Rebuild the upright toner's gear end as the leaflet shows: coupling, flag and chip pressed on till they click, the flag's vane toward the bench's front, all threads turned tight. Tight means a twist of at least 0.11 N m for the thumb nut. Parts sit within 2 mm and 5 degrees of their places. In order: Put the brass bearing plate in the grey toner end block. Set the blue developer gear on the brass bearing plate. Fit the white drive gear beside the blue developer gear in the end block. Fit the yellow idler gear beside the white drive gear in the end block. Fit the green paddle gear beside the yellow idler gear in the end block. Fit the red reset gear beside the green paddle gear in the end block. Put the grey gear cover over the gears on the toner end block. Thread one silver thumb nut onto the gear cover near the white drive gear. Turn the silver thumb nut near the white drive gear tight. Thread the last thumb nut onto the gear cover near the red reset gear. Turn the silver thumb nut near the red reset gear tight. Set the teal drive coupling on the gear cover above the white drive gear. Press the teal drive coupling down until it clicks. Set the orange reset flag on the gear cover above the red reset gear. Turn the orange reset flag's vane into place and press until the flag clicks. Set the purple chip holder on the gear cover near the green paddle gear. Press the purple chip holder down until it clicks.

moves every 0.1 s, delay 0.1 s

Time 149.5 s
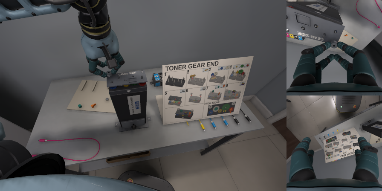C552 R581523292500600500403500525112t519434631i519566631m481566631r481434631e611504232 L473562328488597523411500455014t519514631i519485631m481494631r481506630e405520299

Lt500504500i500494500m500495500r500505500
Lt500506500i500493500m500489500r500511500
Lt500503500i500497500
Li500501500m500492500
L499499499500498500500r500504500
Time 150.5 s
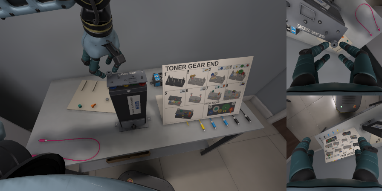C552 R581523292500600500403500525112t519434631i519566631m481566631r481434631e611504232 L472561327482597518428500431024t519520631i519480631m481481631r481519631e407518300

L497498491501427500500e514488502
L498499490501426500500e511491501
L500499490500425500500e507492499
L501499490500425500500e503494498
L503499491500425500500e499495496
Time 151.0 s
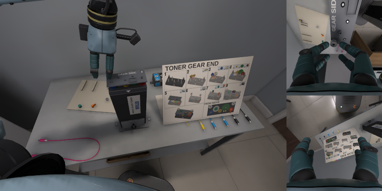C552 R581523292500600500403500525112t519434631i519566631m481566631r481434631e611504232 L471560323476597493528500404024t519520631i519480631m481481631r481519631e412513300

L505500493500426500500e495497494
L507500494500426500500e492497491
L508499496500426500500e489498489
L508499497500426500500e485499487
L508499499500426500500e481506489
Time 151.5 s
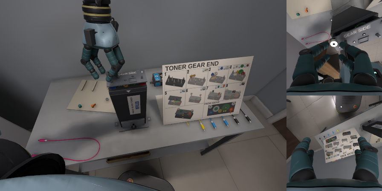C552 R581523292500600500403500525112t519434631i519566631m481566631r481434631e611504232 L474560320499597474600500494024t519520631i519480631m481481631r481519631e409511296

L508500501500426500500e478512491
L507500503500426500500e478515491
L506499505500425500500e479516491
L505499506500425500500e480516491
L503499507500425500500e484512491
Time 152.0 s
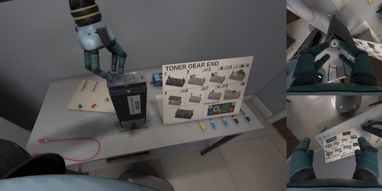C552 R581523292500600500403500525112t519434631i519566631m481566631r481434631e611504232 L478560322521597485559500581024t519520631i519480631m481481631r481519631e401515292

L501499507500426500500e488509493
L500499507500426500500e492504494
L498499507500426500500e497501497
L497500507500425499500e502495499
L495500506500425499500e507492502
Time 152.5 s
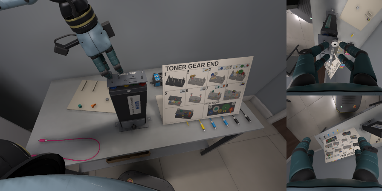C552 R581523292500600500403500525112t519434631i519566631m481566631r481434631e611504232 L478560326521597514444500583024t519520631i519480631m481481631r481519631e396519289

L494500505501428500500
L494501503500441500500
L495502501500456500500t500495500i500505500m500504500r500496500
L496502500500475500500
L497502499t500495500m500504500
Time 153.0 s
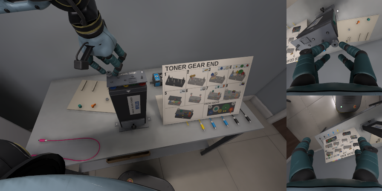C552 R581523292500600500403500525112t519434631i519566631m481566631r481434631e611504232 L475561328504597525401500516018t519517631i519483631m481483631r481517631e400514290

Lt500500499i500505500m500504500r500496500
Lt500501500i500500501m500504501
Lt500498499i500502499m500501500r500499500
L500500499t500494498i500507497m500504498r500496498
Lt500491497i500512495m500509495r500492496
L500500499500501500500t500490497i500515494m500512495r500489495
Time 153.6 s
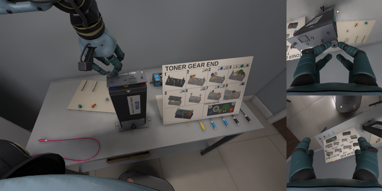C552 R581523292500600500403500525112t519434631i519566631m481566631r481434631e611504232 L475562328503597525401500514014t519515630i519485631m481488630r481512630e401514290

L501500498500509500500t500490497i500515494m500510496r500490496
L503499498500521500500t500490496i500516493
L505500497500541500500
L506500495500558499500t500489496e487519500
L506500494500569499500i500515494e488520501
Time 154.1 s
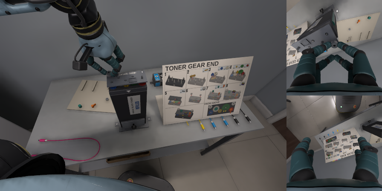C552 R581523292500600500403500525112t519434631i519566631m481566631r481434631e611504232 L476562328509597524406500535012t519514631i519486631m481494628r481507627e399516290

L506499492500572499500e492517503
L504499491500573500500e497514506
L503499490501573500500e502510509
L501500490501574500500e506508512
L499500490500574500500e510504514
